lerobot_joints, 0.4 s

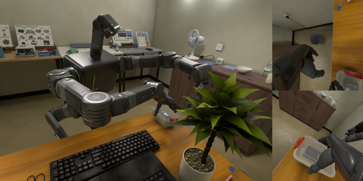R joints 107 14 -93 97 81 -46 27, 486 141 63, -8 14 -99, 46 88 9, 96, tips 15 -14 122, 21 105 124, 3 100 126, -13 101 122, -28 93 108. L joints 117 25 -97 66 86 -91 51, 638 184 107, -43 4 -90, -88 -25 41, 38, tips 15 -10 124, 15 -83 126, 6 -44 75, -10 -40 66, -22 -39 60. Torso joints 128. Base. Camera 738 -559 535, -49 75 -43, 82 57 6
{"right_j1.pos": 106.8, "right_j2.pos": 14.0, "right_j3.pos": -93.2, "right_j4.pos": 96.9, "right_j5.pos": 80.8, "right_j6.pos": -45.5, "right_j7.pos": 27.0, "right_grip.pos": 100, "right_thumb_x.pos": 15.4, "right_thumb_y.pos": -14.0, "right_thumb_z.pos": 122.3, "right_index_x.pos": 21.2, "right_index_y.pos": 104.7, "right_index_z.pos": 124.4, "right_middle_x.pos": 3.4, "right_middle_y.pos": 99.9, "right_middle_z.pos": 126.4, "right_ring_x.pos": -12.8, "right_ring_y.pos": 100.7, "right_ring_z.pos": 122.4, "right_little_x.pos": -27.5, "right_little_y.pos": 93.2, "right_little_z.pos": 107.7, "left_j1.pos": 116.8, "left_j2.pos": 25.2, "left_j3.pos": -97.0, "left_j4.pos": 65.9, "left_j5.pos": 85.7, "left_j6.pos": -91.3, "left_j7.pos": 51.1, "left_grip.pos": 39, "left_thumb_x.pos": 14.6, "left_thumb_y.pos": -10.5, "left_thumb_z.pos": 124.4, "left_index_x.pos": 15.0, "left_index_y.pos": -83.0, "left_index_z.pos": 125.5, "left_middle_x.pos": 6.0, "left_middle_y.pos": -43.5, "left_middle_z.pos": 74.6, "left_ring_x.pos": -9.9, "left_ring_y.pos": -40.0, "left_ring_z.pos": 66.4, "left_little_x.pos": -21.5, "left_little_y.pos": -38.8, "left_little_z.pos": 60.0, "t1.pos": 127.9, "forward.pos": 0.0, "left.pos": 0.0, "turn_left.pos": 0.0}

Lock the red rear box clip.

{"right_j1.pos": 105.6, "right_j2.pos": 15.2, "right_j3.pos": -91.8, "right_j4.pos": 88.4, "right_j5.pos": 89.2, "right_j6.pos": -45.7, "right_j7.pos": 13.5, "right_grip.pos": 90, "right_thumb_x.pos": 14.0, "right_thumb_y.pos": 16.7, "right_thumb_z.pos": 127.2, "right_index_x.pos": 20.8, "right_index_y.pos": 96.8, "right_index_z.pos": 126.4, "right_middle_x.pos": 4.3, "right_middle_y.pos": 83.9, "right_middle_z.pos": 126.0, "right_ring_x.pos": -12.3, "right_ring_y.pos": 97.2, "right_ring_z.pos": 122.8, "right_little_x.pos": -27.9, "right_little_y.pos": 91.7, "right_little_z.pos": 108.3, "left_j1.pos": 115.4, "left_j2.pos": 27.0, "left_j3.pos": -94.5, "left_j4.pos": 55.7, "left_j5.pos": 88.7, "left_j6.pos": -89.4, "left_j7.pos": 37.4, "left_grip.pos": 39, "left_thumb_x.pos": 14.6, "left_thumb_y.pos": -10.5, "left_thumb_z.pos": 124.4, "left_index_x.pos": 15.0, "left_index_y.pos": -83.0, "left_index_z.pos": 125.6, "left_middle_x.pos": 6.0, "left_middle_y.pos": -43.5, "left_middle_z.pos": 74.7, "left_ring_x.pos": -9.9, "left_ring_y.pos": -40.0, "left_ring_z.pos": 66.0, "left_little_x.pos": -21.1, "left_little_y.pos": -38.9, "left_little_z.pos": 59.6, "t1.pos": 128.5, "forward.pos": 0.1, "left.pos": -0.1, "turn_left.pos": 0.0}
